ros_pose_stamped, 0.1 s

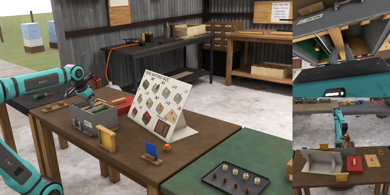R 417 16 122, 37 -1 -93, 6 100 1, 21. Base. Camera -439 -1208 673, 68 65 -34, 67 -74 -6
pose: {position: {x: 0.4165, y: 0.0156, z: 0.1221}, orientation: {x: 0.033, y: 0.981, z: -0.001, w: 0.189}}
gripper: {position: 0.0210}
base: {forward: 0.0000, left: 0.0000, turn_left: 0.000}

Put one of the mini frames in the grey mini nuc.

pose: {position: {x: 0.4167, y: 0.0156, z: 0.1214}, orientation: {x: 0.033, y: 0.982, z: 0.000, w: 0.189}}
gripper: {position: 0.0360}
base: {forward: 0.0001, left: -0.0001, turn_left: 0.000}
